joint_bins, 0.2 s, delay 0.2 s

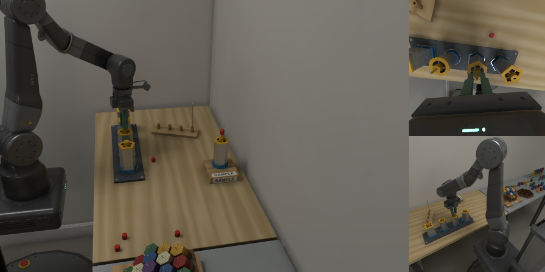R joints -34 20 103 1 59 21, 399 155 952, -3 -1 -100, 23 -97 0, 16. Torso joints 410. Base. Camera 391 -1177 1672, 20 84 -50, 98 -21 4

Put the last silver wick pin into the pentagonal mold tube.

128 124 123 128 137 128 45 128 128 128 128
